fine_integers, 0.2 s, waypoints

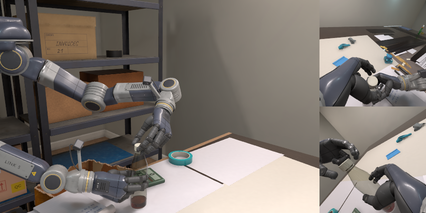R 501 402 97, -6 97 -25, 100 7 2, 40, tips 20 18 124, 26 74 125, 7 73 125, -10 43 56, -22 42 51. L 500 406 200, -24 -67 -71, -94 34 0, 49, tips 15 -15 124, 24 -78 125, 6 -79 125, -10 -41 66, -22 -39 60. Camera 1083 -56 499, -71 67 -24, 68 73 0
50065,40177,9707,-13296,-14424,-10538,4034,2038,1838,12429,2581,7410,12536,687,7334,12460,-997,4292,5611,-2196,4170,5115,50032,40638,20044,13950,-19958,5802,4851,1451,-1510,12425,2369,-7821,12504,648,-7900,12515,-1013,-4071,6589,-2167,-3915,5978

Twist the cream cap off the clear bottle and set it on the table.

49676,39913,8052,-13552,-14498,-10222,2541,2176,7199,9745,2097,4466,11588,511,4675,11350,-1008,4323,5607,-2143,4127,5144,50228,40995,20000,13951,-19938,5802,4133,1501,-2160,12375,2369,-7471,12504,648,-7500,12465,-1017,-4060,6557,-2115,-3911,5930
